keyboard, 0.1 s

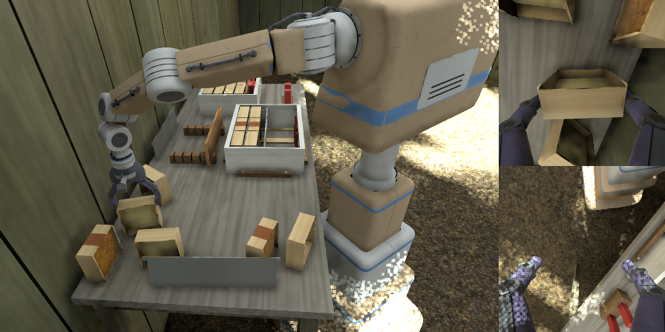R 441 492 1238, 0 100 0, -92 0 -40, 111, tips 0 -64 146, 0 64 146. L -355 626 698, 0 100 0, -98 0 -19, 102, tips 0 61 147, 0 -58 147. Base. Camera 728, -2 58 81, 100 4 0

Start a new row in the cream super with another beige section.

R> x1 L> r19 x15 thumb 0 1 0
